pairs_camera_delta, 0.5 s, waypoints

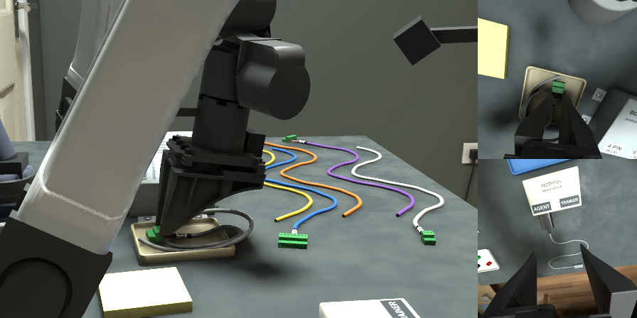R 195 39 453, -5 97 23, -14 -23 96, 75. L -81 69 729, -18 96 21, -31 -26 92, 19. Camera 1073, 1 -97 -25

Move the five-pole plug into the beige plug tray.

R: position x=+0 y=+0 z=+0 | L: position x=+0 y=+2 z=+1 rotation rx=+0.4 ry=+0.0 rz=+0.1 grip=+13
